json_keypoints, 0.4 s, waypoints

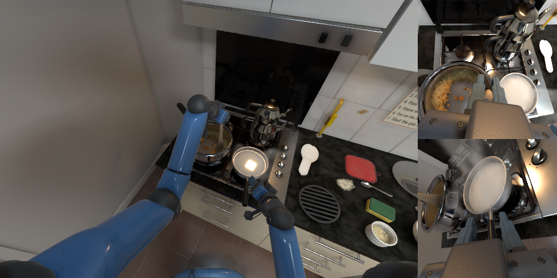R 463 -197 201, 82 8 -57, -32 -76 -56, 42. L 688 -67 365, 54 -44 -72, -64 -77 0, 14. Base. Head 0 50. Camera 107 0 911, 64 0 -77, 0 -100 0
{"right": {"points": [365.0, -206.1, 269.3, 473.1, -173.2, 218.2, 453.0, -220.6, 183.1]}, "left": {"points": [623.6, -14.0, 451.5, 677.1, -80.0, 365.1, 698.6, -54.2, 365.2]}, "base": [0.0, 0.0, 0.000], "head": [0.001, 0.872]}

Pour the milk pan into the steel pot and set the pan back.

{"right": {"points": [365.2, -205.9, 269.2, 473.2, -173.0, 218.1, 453.1, -220.4, 183.0]}, "left": {"points": [680.3, -13.1, 452.0, 738.2, -74.2, 365.8, 751.1, -58.7, 365.8]}, "head": [0.004, 0.871]}
